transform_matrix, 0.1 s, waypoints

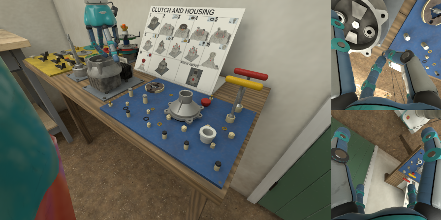R 383 -249 1301, 0 0 -100, 0 100 0, 126, tips 0 -73 123, 72 0 123, 0 72 123, -72 0 123. L 327 542 952, 0 1 -100, 98 -17 0, 2, tips 0 8 123, 86 0 117, 0 -8 124, -86 0 117. Base. Head 47 37. Camera 135 63 1089, 54 58 -61, 73 -68 0
right matrix: -1.000 0.000 -0.001 0.383 0.000 1.000 0.000 -0.249 0.001 0.000 -1.000 1.301; gripper: 0.126; thumb: 0.000 -0.073 0.123; index: 0.072 0.000 0.123; middle: 0.000 0.072 0.123; ring: -0.072 0.000 0.123
left matrix: 0.174 0.985 0.000 0.327 0.985 -0.174 0.006 0.542 0.005 -0.001 -1.000 0.952; gripper: 0.002; thumb: 0.000 0.008 0.123; index: 0.086 0.000 0.117; middle: 0.000 -0.008 0.124; ring: -0.086 0.000 0.117
base: 0.000 0.000 0.000
head: 0.823 0.653

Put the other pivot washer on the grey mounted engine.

left matrix: -0.126 0.992 0.001 0.332 0.992 0.126 0.010 0.581 0.010 0.002 -1.000 0.945; gripper: 0.000; thumb: 0.000 0.003 0.121; index: 0.089 0.000 0.114; middle: 0.000 -0.001 0.120; ring: -0.089 0.000 0.114
base: -0.001 0.000 0.000
head: 0.808 0.642
